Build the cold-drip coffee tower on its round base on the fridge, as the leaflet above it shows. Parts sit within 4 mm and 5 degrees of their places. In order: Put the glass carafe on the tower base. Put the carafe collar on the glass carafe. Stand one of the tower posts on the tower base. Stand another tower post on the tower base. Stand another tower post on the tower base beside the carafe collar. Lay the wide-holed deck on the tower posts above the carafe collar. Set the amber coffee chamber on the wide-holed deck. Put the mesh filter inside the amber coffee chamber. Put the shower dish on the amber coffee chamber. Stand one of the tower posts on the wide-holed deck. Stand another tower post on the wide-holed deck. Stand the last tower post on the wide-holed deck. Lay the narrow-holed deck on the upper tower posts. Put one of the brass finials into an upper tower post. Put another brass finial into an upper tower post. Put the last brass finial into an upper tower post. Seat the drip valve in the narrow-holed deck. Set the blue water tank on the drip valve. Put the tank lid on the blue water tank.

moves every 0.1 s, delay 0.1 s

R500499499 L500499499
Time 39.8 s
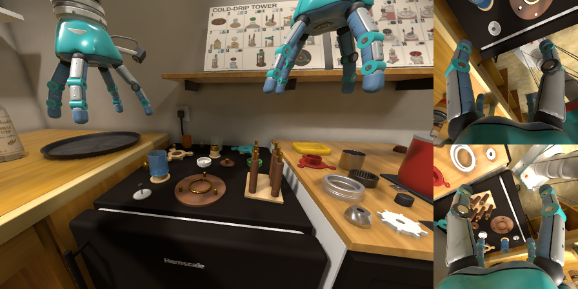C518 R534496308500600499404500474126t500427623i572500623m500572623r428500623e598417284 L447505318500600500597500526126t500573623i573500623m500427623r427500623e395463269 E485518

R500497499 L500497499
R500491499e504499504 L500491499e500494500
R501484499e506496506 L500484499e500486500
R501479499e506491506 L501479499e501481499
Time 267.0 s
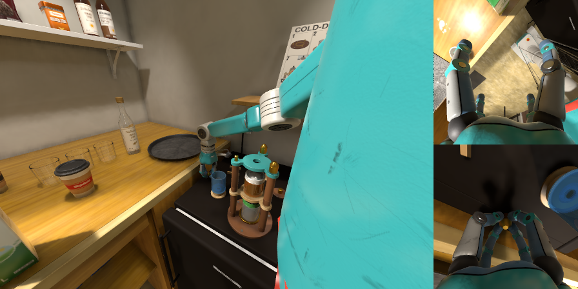C524 R489602389500600500427500432016t500486623i514500623m500515623r485500623e540519346 L399503259500600500554500584126t500573623i573500623m500427623r427500623e395461188 E442525

R508460488
R511457481
R513458475
R514459471
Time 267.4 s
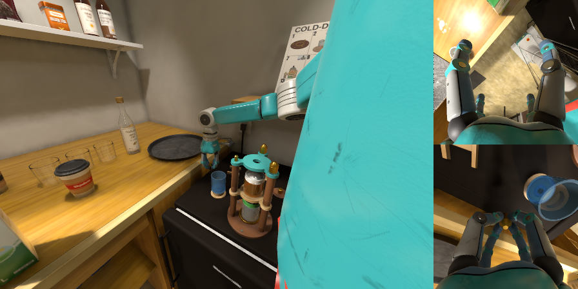C524 R493583383500600500427500432016t500486623i514500623m500515623r485500623e557510351 L399503259500600500554500584126t500573623i573500623m500427623r427500623e395461188 E442525

R515461469
R514462469
R514462468
R515462468
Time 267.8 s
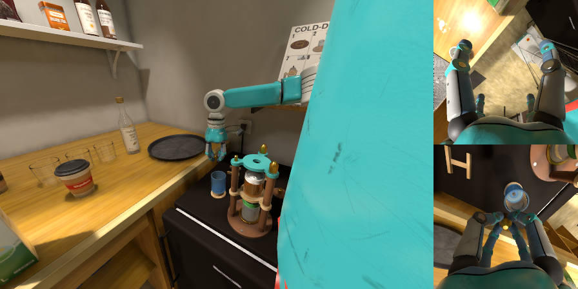C524 R499566369500600500427500432016t500486623i514500623m500515623r485500623e570500352 L399503259500600500554500584126t500573623i573500623m500427623r427500623e395461188 E442525

R515463467
R515464467
R515466466
R514470465
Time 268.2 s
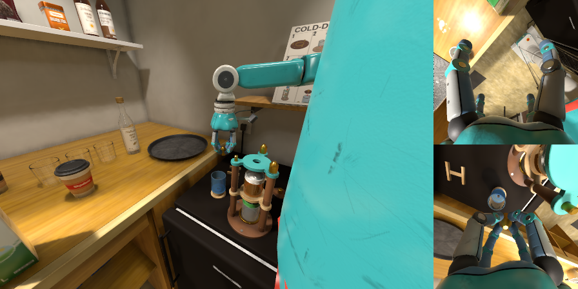C524 R505552357500600500427500432016t500486623i514500623m500515623r485500623e577491351 L399503259500600500554500584126t500573623i573500623m500427623r427500623e395461188 E442525

R513476467
R511483471
R508490478
R506494484
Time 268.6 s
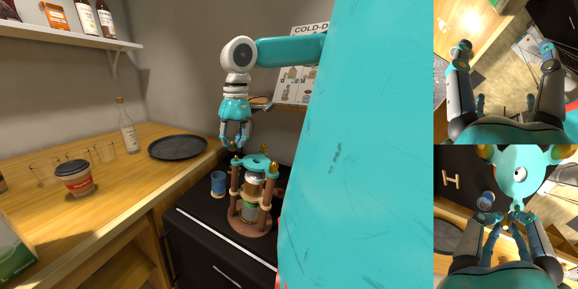C524 R510542343500600500427500432016t500486623i514500623m500515623r485500623e582480350 L399503259500600500554500584126t500573623i573500623m500427623r427500623e395461188 E442525

R504497491
hold
hold
hold
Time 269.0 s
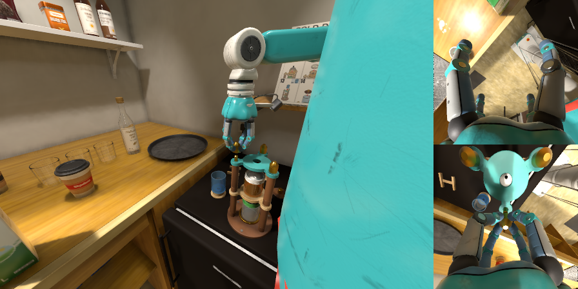C524 R512541338500600500427500432016t500486623i514500623m500515623r485500623e583479350 L399503259500600500554500584126t500573623i573500623m500427623r427500623e395461188 E442525

R501501500
R502504500
R502505500t500507496i488501494m499488494r513501494
R501504500
R500504499
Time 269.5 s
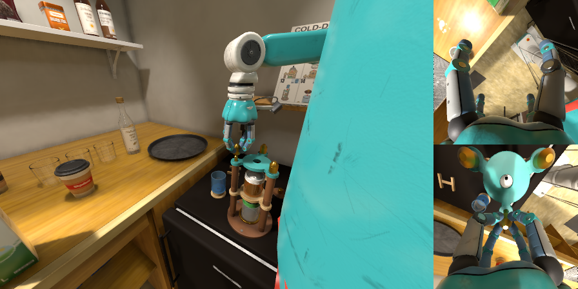C524 R512543338500600499427500432016t500486623i514500623m500515623r485500623e583480350 L399503259500600500554500584126t500573623i573500623m500427623r427500623e395461188 E442525

R500504499i488501494m499488494r513501494
R501506500i488501494m499488494r513501494
R501507499i488501494m499488494r513501494
R501507499i488501494m499488494r513501494
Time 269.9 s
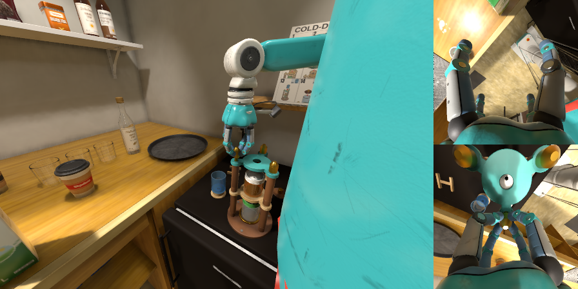C524 R512546338500600500427500432016t500486622i514500623m500515623r485500623e583482350 L399503259500600500554500584126t500573623i573500623m500427623r427500623e395461188 E442525

R500505500i488501494m499488494r513501494
R500502499i488501494m499488494r513501494
Ri488501494m499488494r513501494
Ri488501494m499489495r513501494
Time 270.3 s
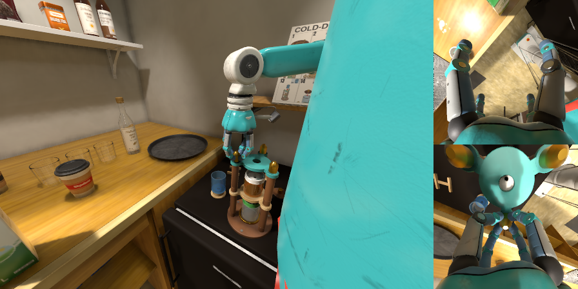C524 R512548338500600499427500432016t500486623i514500623m500515623r485500623e583484350 L399503259500600500554500584126t500573623i573500623m500427623r427500623e395461188 E442525

R501500500i488501494m499489495r513501494
Rt500506498i491501496m499491497r510501496
Rt500502499i497500499m500497499r503500499
Rt500499500i501500500m500501500r499500500
Rt500498500i502500500m500502500r498500500
Rt500497500i503500500m500503500r497500500
Rt500496500i504500500m500504500r496500500
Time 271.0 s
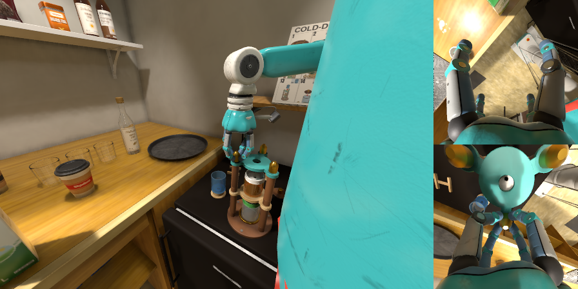C524 R512548338500600499427500432020t500484623i516500624m500517623r483500624e583484350 L399503259500600500554500584126t500573623i573500623m500427623r427500623e395461188 E442525

Rt500495500i507500500m500505500r495500500
Ri505500500
hold
hold
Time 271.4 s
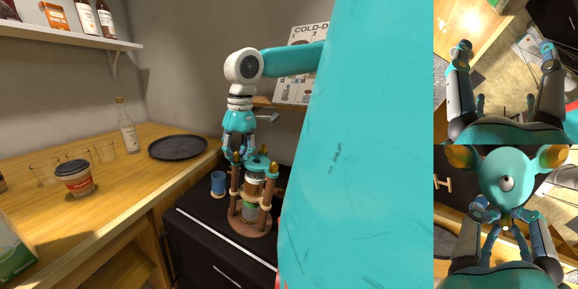C524 R512548338500600499427500432028t500479623i521500624m500521623r479500623e583484350 L399503259500600500554500584126t500573623i573500623m500427623r427500623e395461188 E442525

hold
hold
R501490499t500492501i508500500m500508500r492500500
R501482500t500485501i515500500m500515500r486500500
R504479502t500486500
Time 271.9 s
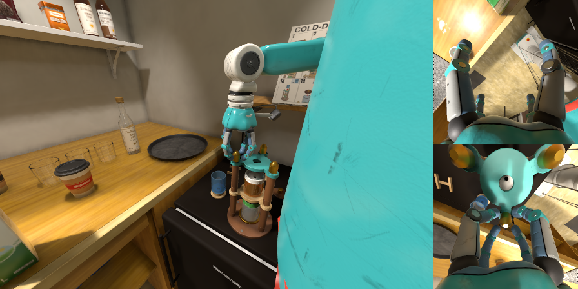C524 R512546338500600500427500432037t500475623i525500624m500525624r474500624e583483350 L399503259500600500554500584126t500573623i573500623m500427623r427500623e395461188 E442525

R508480505501501500500
R516485510502504499500
R523491515503507497500e514477490
R529496520505511495500e522503487
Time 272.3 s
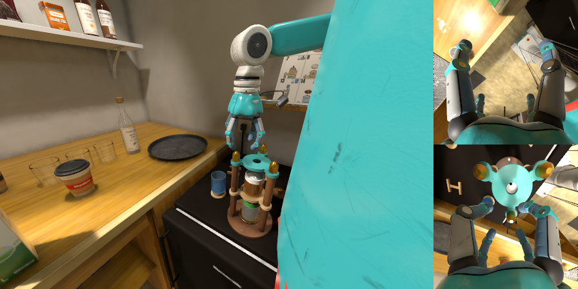C524 R519539343502600502423503436060t500463623i537500624m500537624r464500624e588469347 L399503259500600500554500584126t500573623i573500623m500427623r427500623e395462188 E442525

R534500525506514494500e525516485
R536504528507515494500e522514485
R534508529509515494500
R530516529509515495500
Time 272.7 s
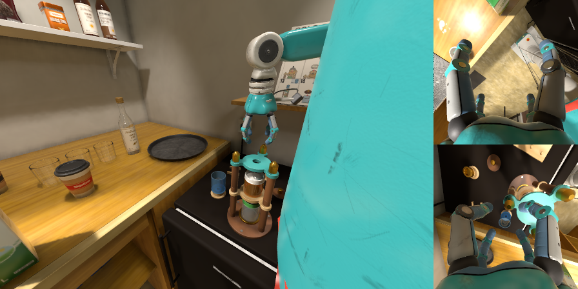C524 R534541355512599511412516455061t500463623i537500624m500537624r464500624e598475340 L399503259500600500554500584126t500573623i573500623m500427623r427500623e395462188 E442525

R525523529509514495500
R522528529509514495500
R520531528510514496500
R520533526510514497500
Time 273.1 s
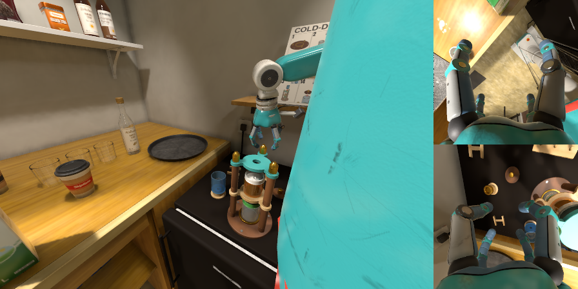C524 R543552367521596519407526476061t500463623i537500624m500537624r464500624e598477340 L399503259500600500554500584126t500573623i573500623m500427623r427500623e395462188 E442525

R520534525511514497500
R520535524511513497500
R520535524510513497500
R519535524508509498500
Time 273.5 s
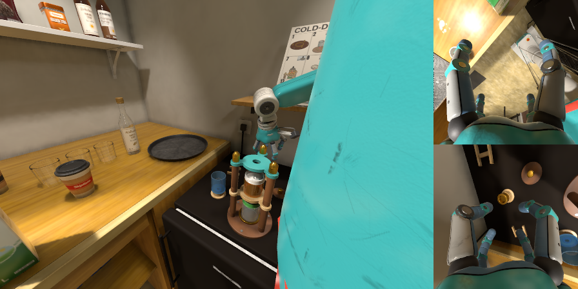C524 R552567378531591529405532500061t500463623i537500624m500537624r464500624e597486340 L399503259500600500554500584126t500573623i573500623m500427623r427500623e395462188 E442525

R518534523505505500500
R517530520502502500500
R514524517
R510518513
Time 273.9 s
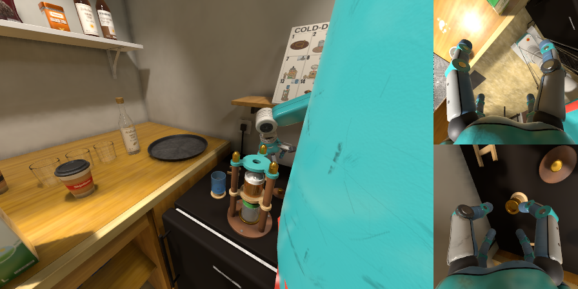C524 R559582388535588531406534509061t500463623i537500624m500537624r464500624e595498339 L399503259500600500554500584126t500573623i573500623m500427623r427500623e395462188 E442525

R507512509
R504505504
hold
hold
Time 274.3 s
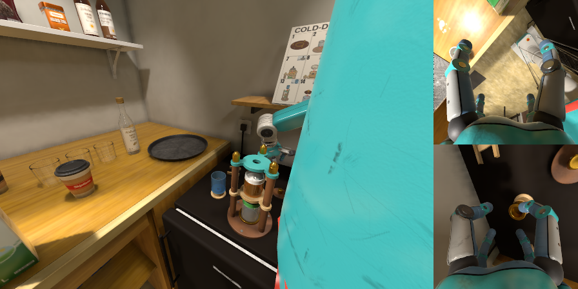C524 R562587392534588532406533509061t500463623i537500624m500537624r464500624e594502338 L399503259500600500554500584126t500573623i573500623m500427623r427500623e395462188 E442525

hold
hold
R499507498
R498515497
R498519498
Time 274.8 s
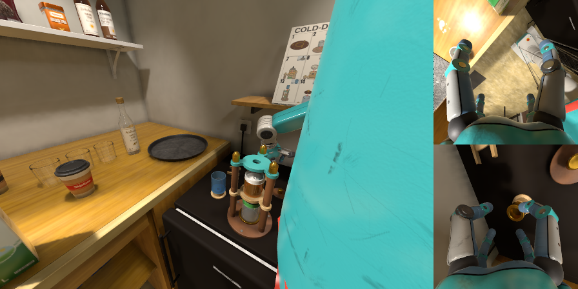C524 R561590391534588532406533509061t500463623i537500624m500537624r464500624e593505338 L399503259500600500554500584126t500573623i573500623m500427623r427500623e395462188 E442525

R499520499
R500517499
R500513499
hold
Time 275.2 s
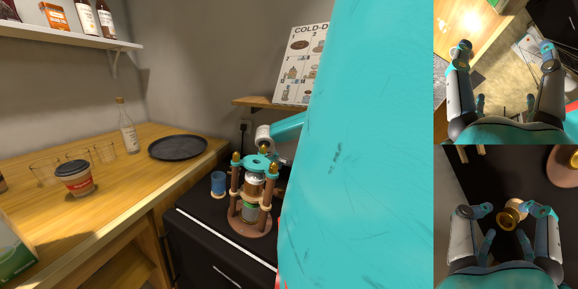C524 R561598391534588532406533509061t500463623i537500624m500537624r464500624e590509337 L399503259500600500554500584126t500573623i573500623m500427623r427500623e395462188 E442525

R501501500
hold
hold
Rt500504500i495500500m500495500r505500500
Rt500512500i487500500m500487500r513500500
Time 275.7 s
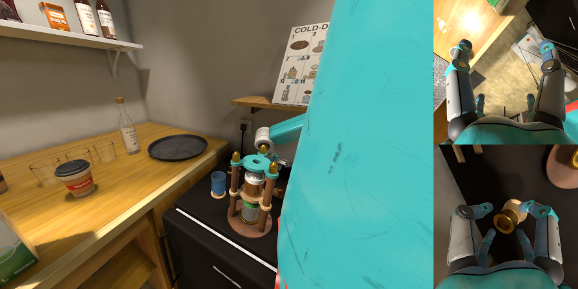C524 R561599391534588532406533509061t500463623i537500624m500537624r464500624e590511336 L399503259500600500554500584126t500573623i573500623m500427623r427500623e395462188 E442525

Rt500512500r513500500
Rt500512500i486500499m500487499r513500499
Rt500510500i490500499m500490499r507500499
Rt500503498i494500497m500494497r506500497
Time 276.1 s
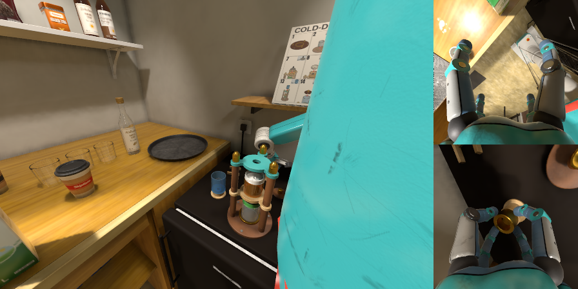C524 R561599391534588532406533509038t500474624i526500624m500526624r475500624e590511336 L399503259500600500554500584126t500573623i573500623m500427623r427500623e395462188 E442525

Rt500506496i489500495m500490495r512500495
Rt500507495i488500494m500488494r513500494
Rt500507497i489500495m500489496r512500495
hold
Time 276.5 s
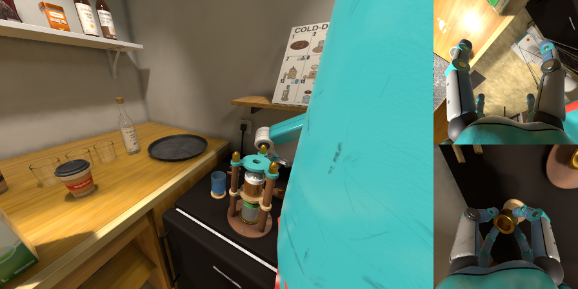C524 R561599391534588532406533509036t500475623i524500623m500524623r476500623e590511336 L399503259500600500554500584126t500573623i573500623m500427623r427500623e395462188 E442525

Ri489500496
Rm500489496
Ri488500496
R501497499t500508497r512500495
R501490499i488500495m500488495
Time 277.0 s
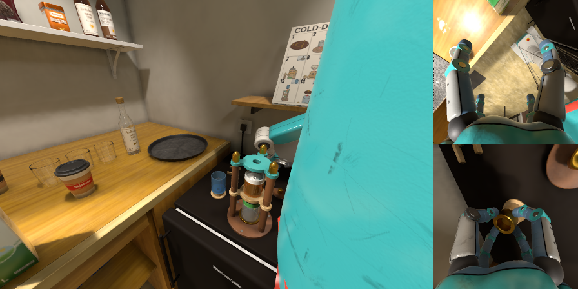C524 R561599391534588532406533509036t500475623i524500623m500524623r476500623e590511336 L399503259500600500554500584126t500573623i573500623m500427623r427500623e395462188 E442525

R500481500
R499474497
R498470492
R497466484
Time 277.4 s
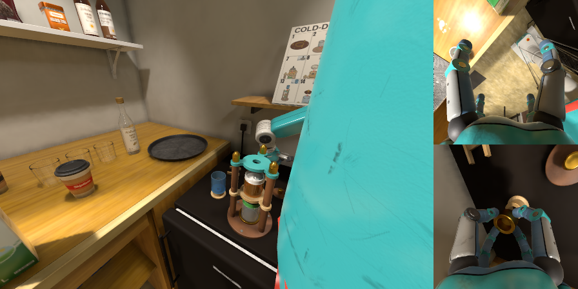C524 R561590390534588532406533509035t500476622i524500623m500524623r476500623e592506337 L399503259500600500554500584126t500573623i573500623m500427623r427500623e395462188 E442525

R494463476500501500500
R492460471500505501500
R490459469499510502500
R489460468499514502500e505485500
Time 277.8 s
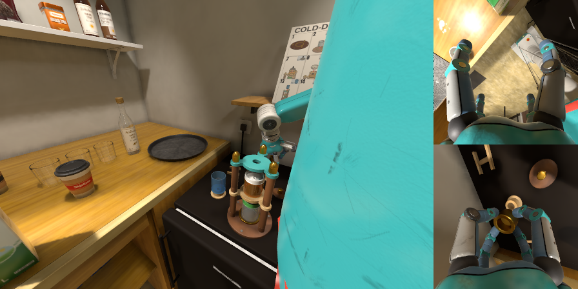C524 R557572377535589529406532516035t500476622i524500623m500524623r476500623e598491338 L399503259500600500554500584126t500573623i573500623m500427623r427500623e395462188 E442525

R489461467499516501500
R489461467499516501500
R487460468499516501500e496484506
R485460468499517500500e489472513
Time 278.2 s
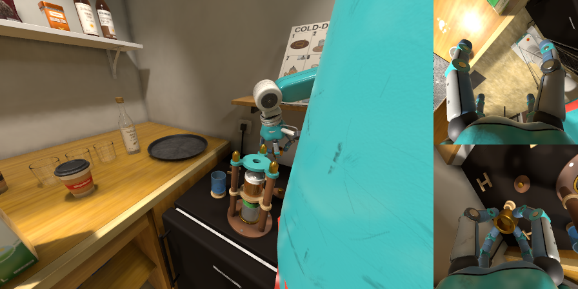C524 R552557364539590521411530534035t500476622i524500623m500524623r476500623e599487338 L399503259500600500554500584126t500573623i573500623m500427623r427500623e395461188 E442525

R483461469499517500500e482461518
R480465469499517500500e474456518
R477470470500517499500e470464518
R478481475500515499500e474489515
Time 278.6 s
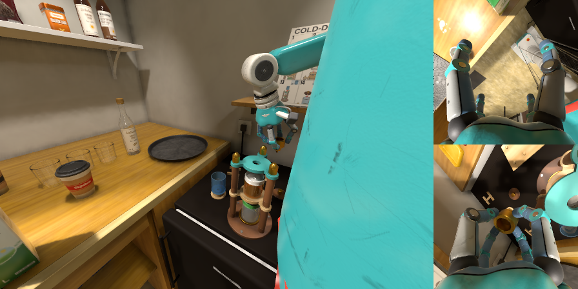C524 R544542350543590510422531555035t500476622i524500623m500524623r476500623e592473345 L399504259500600500554500584126t500573623i573500623m500427623r427500623e395462188 E442525

R480490481500513499500e483515512 L501498500
R480495484499511499500e483530512
R475499485499511499500e476534512
R471502486500510499500e471528513
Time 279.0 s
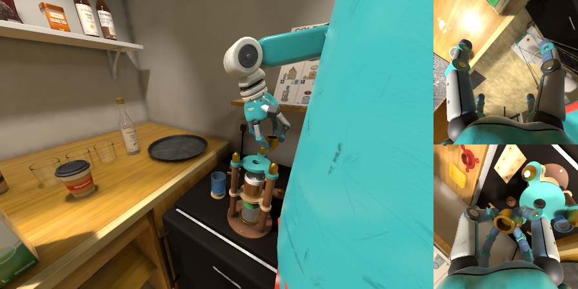C524 R535538342546589501435533568035t500476622i524500623m500524623r476500623e582475350 L399503259500600500554500584126t500573623i573500623m500427623r427500623e395461188 E442525

R474502489e472519510
R482502492e480509507
R492500496e489504503
R498499498e496501501
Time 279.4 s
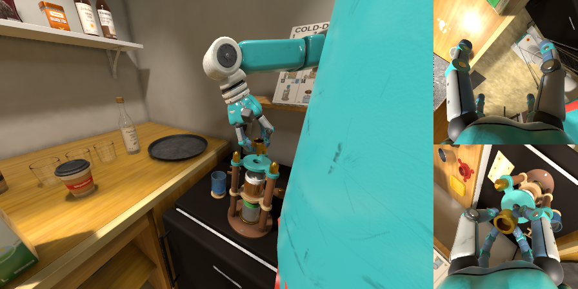C524 R525539337547588498440533572035t500476622i524500623m500524623r476500623e571484355 L399503259500600500554500584126t500573623i573500623m500427623r427500623e395461188 E442525

hold
hold
R502499500499500502500
R504501501499500505500e511484498
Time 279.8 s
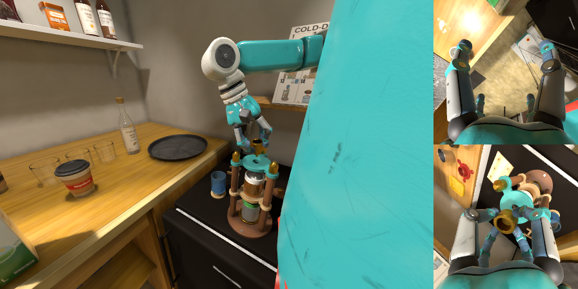C524 R525539337546589498439533572035t500476622i524500623m500524623r476500623e570484355 L399503259500600500554500584126t500573623i573500623m500427623r427500623e395462188 E442525

R504502501499500505500e510483498
R503502500499500503500e505490498
R501503500e501496500
R501506499
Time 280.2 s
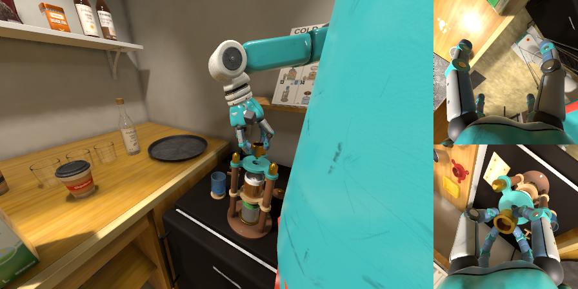C524 R526542338541591497438531572035t500476622i524500623m500524623r476500623e573480354 L399504259500600500554500584126t500573623i573500623m500427623r427500623e395462188 E442525

R501505499
R501503500
R501506499
R500507499
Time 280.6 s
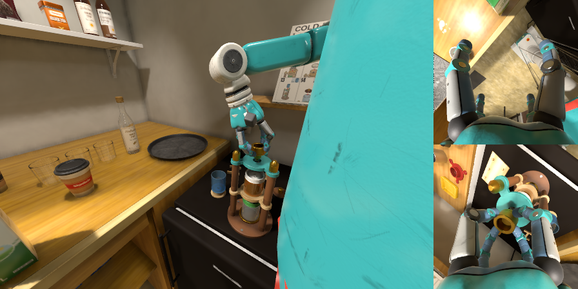C524 R526543338541591497438531572035t500476622i524500623m500524623r476500623e573479354 L399502259500600500554500584126t500573623i573500623m500427623r427500623e395461188 E442525

R500508500
R501508500
R501506499
R500504500
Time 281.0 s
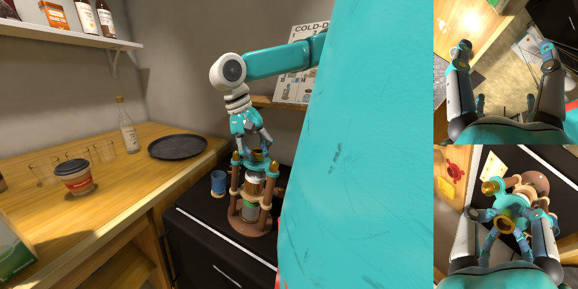C524 R526547338542591497438531572035t500476622i524500623m500524623r476500623e573481354 L399502259500600500554500584126t500573623i573500623m500427623r427500623e395461188 E442525

R500502500
hold
Ri488499496m499489496r512499496
Rt500508497i489499496m499489496r512499496
Rt500506497i491499497m499492497r509499497
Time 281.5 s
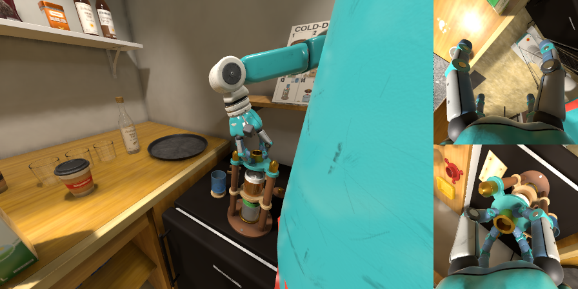C524 R526548338541591497438531572035t500476622i524500623m500524622r476500623e573483354 L399502259500600500554500584126t500573623i573500623m500427623r427500623e395461188 E442525

Rt500502499i497500499m500497499r503500499
Rt500499500i501500500m500501500r499500500
Rt500498500i502500500m500502500r498500500
Rt500497500i504500500m500504500r497500500
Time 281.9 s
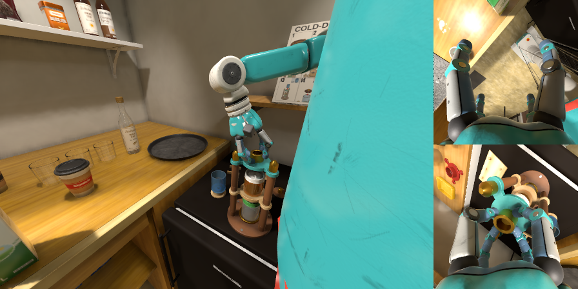C524 R526548338541591497438531572037t500474623i524500622m500524622r474500623e573483354 L399502259500600500554500584126t500573623i573500623m500427623r427500623e395461188 E442525

Rt500496500i505500500m500505500r497500499
Rt500495500i508500501m500508501r495500500
Ri509500501m500509502
Ri510500501m500510502
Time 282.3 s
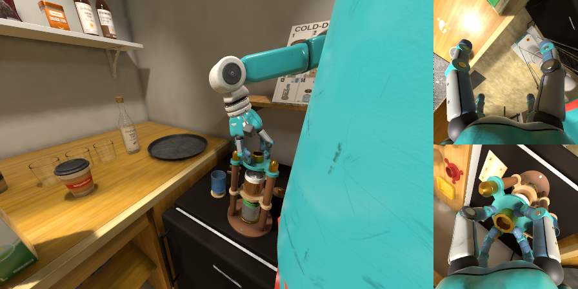C524 R526548338541591497438531572044t500469623i527500622m500526621r470500623e573483354 L399502259500600500554500584126t500573623i573500623m500427623r427500623e395461188 E442525

Ri510500501m500510502
Ri509500502m500510502
Ri508500502m500511502
Ri508500503m500511503
hold
Rm500511503
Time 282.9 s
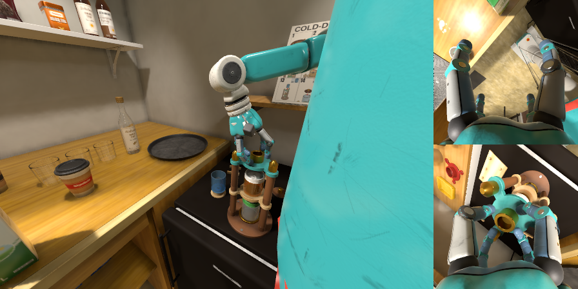C524 R526547338541591497438531572049t500468623i531500622m500530622r469500623e573482354 L399502259500600500554500584126t500573623i573500623m500427623r427500623e395461188 E442525

R501500500t500495501i514500502m500516502r494500500
R501493500t500487500i524500500m500527500r486500500
R500485500t500487500i526500499m500529499r486500500
R498479501t500491500i514500499m500523498
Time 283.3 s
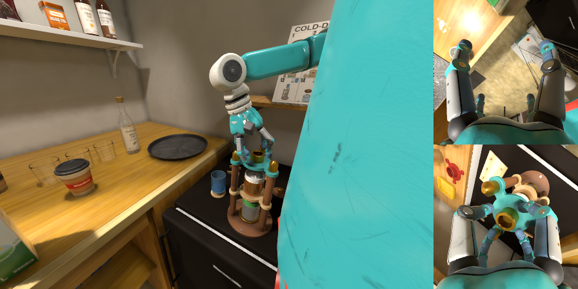C524 R526545338541591497438531572073t500460623i546500624m500546624r461500623e573480354 L399502259500600500554500584126t500573623i573500623m500427623r427500623e395461188 E442525

R494477502i499500499m500500499
R484482507500500502500i492500500m500490500e489494504
R476489513500500504500m500488501e484499505
R475499518501500504500m500492501e486505505
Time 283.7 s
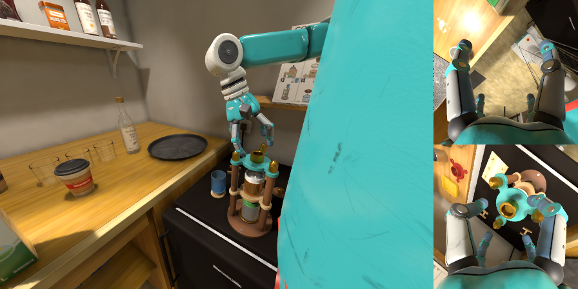C524 R522538340540592497437530572087t500454623i551500623m500554623r454500623e571478355 L399502259500600500554500584126t500573623i573500623m500427623r427500623e395461188 E442525

R479509521501500504500i498500500e487511503
R482519525501500505500m500498500e491516501
R485529529501500505500
R486537528501500506500
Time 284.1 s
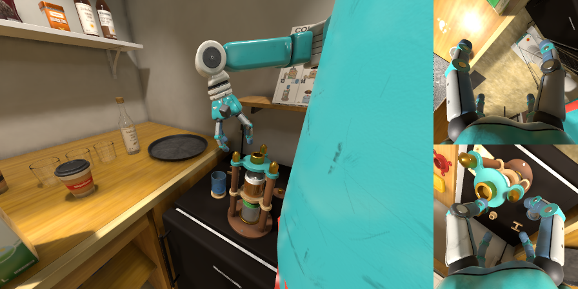C524 R512543349534594498436525572079t500454623i547500623m500546623r454500623e565483357 L399503259500600501554500584126t500573623i573500623m500427623r427500623e395462188 E442525

R487540525501500506500
R488543521501500506500
R489543517501500506500
R490538514501500505500
